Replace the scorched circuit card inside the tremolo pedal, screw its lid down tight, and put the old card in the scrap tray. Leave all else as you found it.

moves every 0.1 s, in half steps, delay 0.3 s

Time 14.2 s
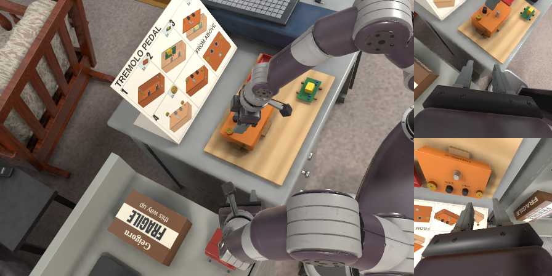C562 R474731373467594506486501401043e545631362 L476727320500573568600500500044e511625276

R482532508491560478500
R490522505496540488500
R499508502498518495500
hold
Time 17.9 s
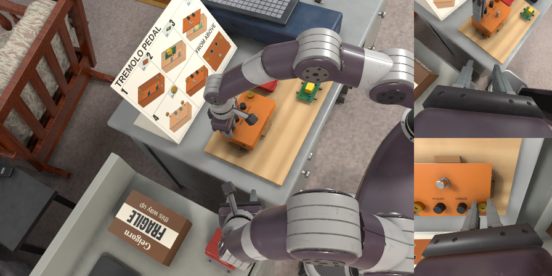C562 R466751377500600500479499402019e524656367 L476727320500573568600500500044e512624275

R504498499502382501500
R504498499502382501500
R504498499502382501500
R504498499502382501500
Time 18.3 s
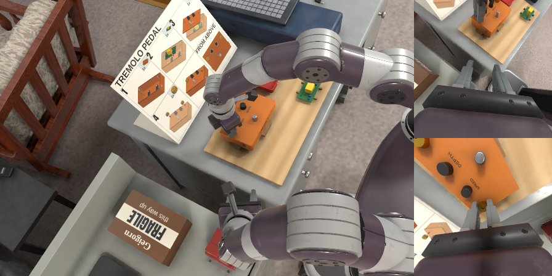C562 R466751377500600500563500422019e524656367 L476727320500573568600500500044e512624275

R504498499502382501500
R504498499502382501500
R504498499502382501500
R504498499500380500500
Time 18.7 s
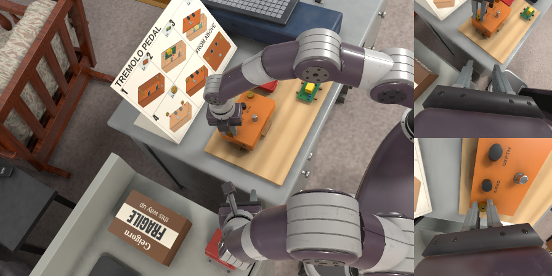C562 R466751377500600500600500501019e524656367 L476727320500573568600500500044e512624275

R504498499500390500500
R504498499500426500500
R504498499500466500500
R504498499500488500500
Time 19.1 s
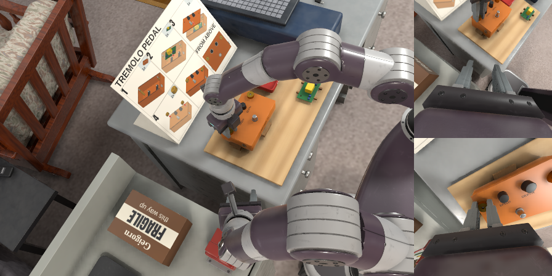C562 R466751377500600500563500578019e524656367 L476727320500573568600500500044e512624275

hold
hold
R504498501500526500511
R504498501500558500500
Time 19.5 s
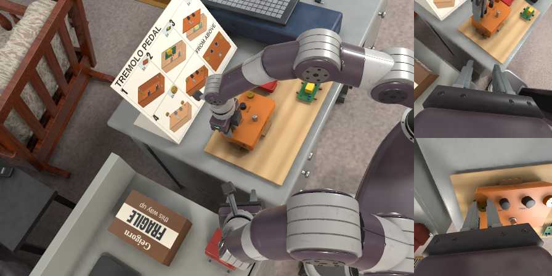C562 R466751377500600500541500591019e524656367 L476727320500573568600500500044e512624275

R502498501500586500500
R502500501500606500500
R503500499500616500500
R503498499500618500500
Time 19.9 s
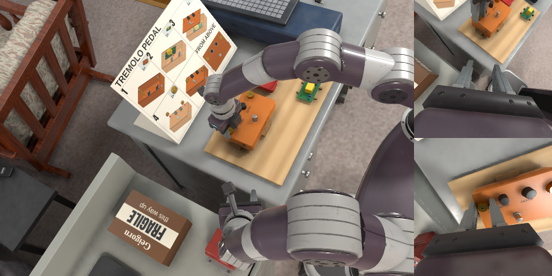C562 R467751378500600500566500575030e524656367 L477727320500573568600500500044e512624275

R502498501498616499500
R502498501498616499500
R502498501500618500500
R502496501500618500500
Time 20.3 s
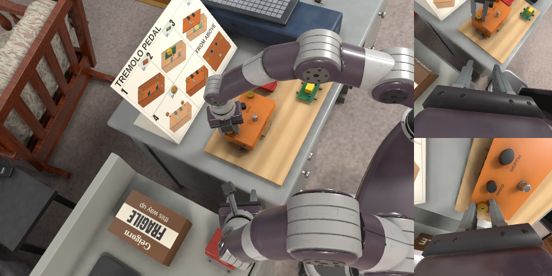C562 R467752377500600500600500498030e524656367 L477727320500573568600500500044e512625275

R502498501500616500500
R502498501500616500500
R503498499498618499500
R503498499497618501500
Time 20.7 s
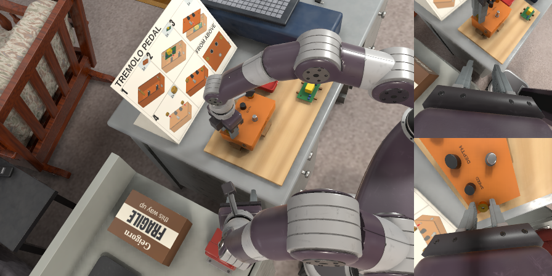C562 R467751378500600500561500421030e524656367 L477727320500573568600500500044e512625275

R502500501500618500500
R502498501500616500500
R502498501500616500500
R502498501498616499500
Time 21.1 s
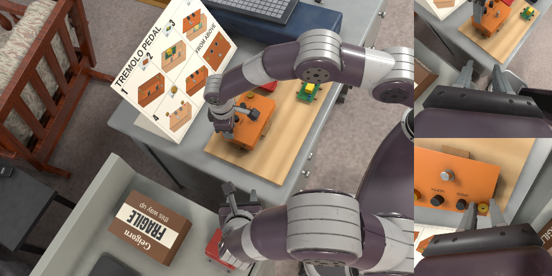C562 R466751377500600500476500403030e524656367 L477727320500573568600500500044e512625275

R503498499497616501500
R503498499499618502500
R502498501500618500500
R502498501500616500500
